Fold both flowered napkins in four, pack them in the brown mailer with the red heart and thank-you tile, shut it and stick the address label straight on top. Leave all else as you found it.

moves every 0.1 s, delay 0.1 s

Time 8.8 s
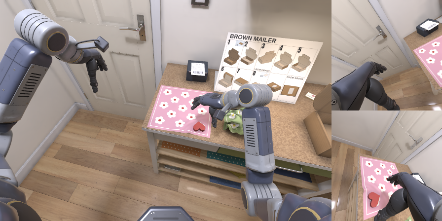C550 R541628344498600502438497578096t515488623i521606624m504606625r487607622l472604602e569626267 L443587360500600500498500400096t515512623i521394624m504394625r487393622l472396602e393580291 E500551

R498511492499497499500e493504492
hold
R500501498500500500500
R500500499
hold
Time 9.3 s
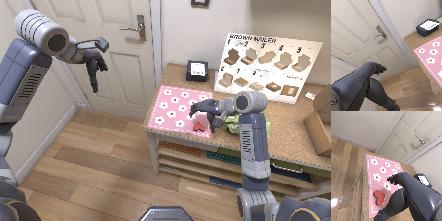C550 R540632341499600501435499576096t515488623i521606624m504606625r487607622l472604602e565628263 L443587360500600500498500400096t515512623i521394624m504394625r487393622l472396602e393580291 E500551

hold
hold
hold
R501499498
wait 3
R501502500t500508501i500492501m500492500r500492500l500494503
R501505502t500512501i500488501m500488500r500488500l500491505
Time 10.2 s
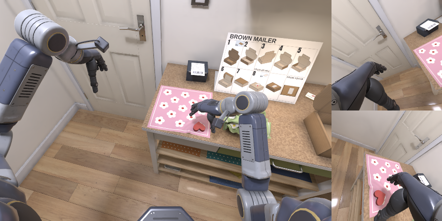C550 R540632341499600501435499576096t515488623i521606624m504606625r487607622l472604602e565628263 L443587360500600500498500400096t515512623i521394624m504394625r487393622l472396602e393580291 E500551

R501507503t500511501i500487501m500488500r500488500
R501507502t500512500i500489500m500488500r500488500l501494503
R501507502500499500500t500503500i500499500m500499500r500494500l501495502
R501506502t500508500i500497500m500499500r500495500l501494502
R501506502t500501500i500501500m500500499r500497500
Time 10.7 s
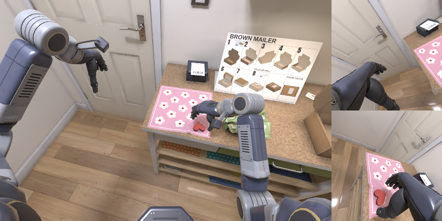C550 R541636343499600500435499576071t515504624i521589626m504590625r488590622l472594608e565629262 L443587360500600500498500400096t515512623i521394624m504394625r487393622l472396602e393580291 E500551

R501507502t500505500i500497500m500497500l500497501
R502507502t500501500m500497500
R502506502t500502500i500499500m500499500
R501506502t500507500i500497500m500498500
R501506502t500501500i500500499m500499500
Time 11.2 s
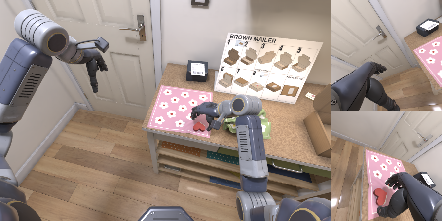C550 R541640344499600500435499576066t515507624i521588626m504589625r488587622l473589609e565629261 L443587360500600500498500400096t515512623i521394624m504394625r487393622l472396602e393580291 E500551

R501505501t500505500i500497500m500498500
R501504500t500498500i500498500m500496500r500498500l500498500
R500508499t500503500m500499500
R500513499t500499500i500497500m500497500r500497500l500498500
R500512499t500502500i500499500m500499500l500498500
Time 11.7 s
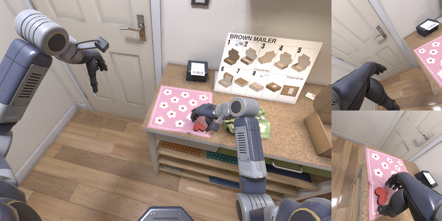C550 R541644345499600500435499576059t515511625i521585625m504586625r488585622l473587609e564629260 L443587360500600500498500400096t515512623i521394624m504394625r487393622l472396602e393580291 E500551

R501508499t500506500i500497500m500498500r500498500
R501504499t500501500i500499500m500500501
Rt500504500i500496500m500498500
Rt500496500i501500500m500498500
R500499499t500499500i500498500m500496500r500497500l500498500
Rt500503500i500498500m500499500r500494500l500494500
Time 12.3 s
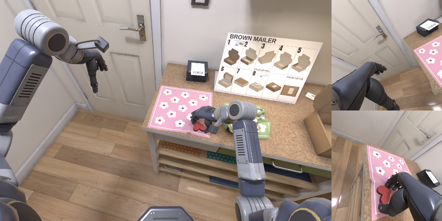C550 R542648345499600500435499576052t515515625i521581625m504584625r488583622l473585609e563630258 L443587360500600500498500400096t515512623i521394624m504394625r487393622l472396602e393580291 E500551

Rt500509499i500496500m500499500
Rt500504500i500495500m500495500r500495500
Rt500503500i500495500r500496500l500496500
Ri500496500m500495500
Ri500499500m500501500r500497500l500496500
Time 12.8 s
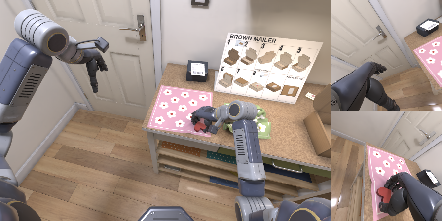C550 R541648345499600500435499576043t515518624i521575625m504578626r488575622l473577609e563630258 L443587360500600500498500400096t515512623i521394624m504394625r487393622l472396602e393580291 E500551

Rt500507499i500498500m500500499
Rt501511498i500496499m500499499
Rm500497499
Rt500509498i500494499m500495499r500497500l500497500
Rm500494500r500496500
